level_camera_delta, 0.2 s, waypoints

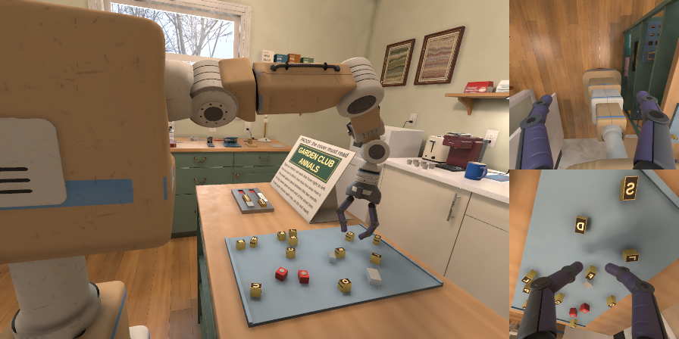R 307 344 611, -13 98 -13, 71 0 -70, 33, tips 0 -25 146, 0 25 146. L -542 135 711, 0 100 0, 96 0 28, 126, tips 0 75 146, 0 -74 147. Base. Camera 416, 2 27 96, 100 -6 0

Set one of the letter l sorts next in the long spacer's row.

R537502463501482499499i500499500 L500500500500500500500 B500500500
